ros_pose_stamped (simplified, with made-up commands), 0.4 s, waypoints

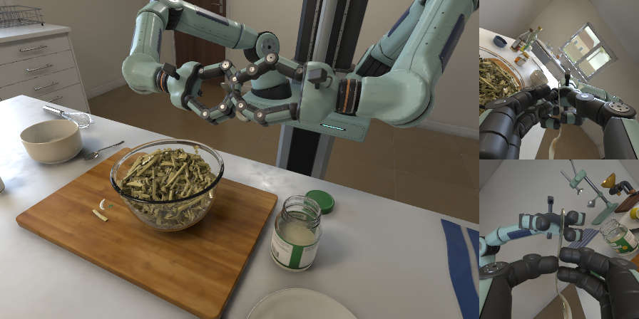R 670 -54 230, 7 100 0, 64 -5 -77, 0, tips 0 -11 156, 15 8 158, -15 7 159. L 707 -26 267, 10 -99 -9, -60 -13 79, 23, tips 0 24 177, 15 -22 178, -15 -22 178. Camera 1202 176 459, -77 -32 -56, -41 91 5
right_pose: {position: {x: 0.6703, y: -0.0542, z: 0.2297}, orientation: {x: -0.674, y: -0.216, z: -0.265, w: 0.655}}
right_gripper: {position: 0.0000}
right_thumb: {thumb_x: 0.0000, thumb_y: -0.0114, thumb_z: 0.1565}
right_index: {index_x: 0.0152, index_y: 0.0079, index_z: 0.1584}
right_middle: {middle_x: -0.0152, middle_y: 0.0073, middle_z: 0.1586}
left_pose: {position: {x: 0.7074, y: -0.0264, z: 0.2673}, orientation: {x: 0.709, y: -0.201, z: 0.250, w: 0.628}}
left_gripper: {position: 0.0235}
left_thumb: {thumb_x: 0.0000, thumb_y: 0.0240, thumb_z: 0.1766}
left_index: {index_x: 0.0152, index_y: -0.0220, index_z: 0.1782}
left_middle: {middle_x: -0.0152, middle_y: -0.0220, middle_z: 0.1782}

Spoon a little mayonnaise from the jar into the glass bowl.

right_pose: {position: {x: 0.6702, y: -0.0540, z: 0.2299}, orientation: {x: -0.674, y: -0.216, z: -0.265, w: 0.655}}
right_thumb: {thumb_x: 0.0000, thumb_y: 0.0026, thumb_z: 0.1495}
right_index: {index_x: 0.0152, index_y: -0.0041, index_z: 0.1515}
right_middle: {middle_x: -0.0152, middle_y: -0.0077, middle_z: 0.1496}
left_pose: {position: {x: 0.7094, y: -0.0473, z: 0.2654}, orientation: {x: 0.708, y: -0.199, z: 0.253, w: 0.628}}
left_gripper: {position: 0.0240}
left_thumb: {thumb_x: 0.0000, thumb_y: 0.0236, thumb_z: 0.1761}
left_index: {index_x: 0.0152, index_y: -0.0222, index_z: 0.1781}
left_middle: {middle_x: -0.0152, middle_y: -0.0222, middle_z: 0.1781}
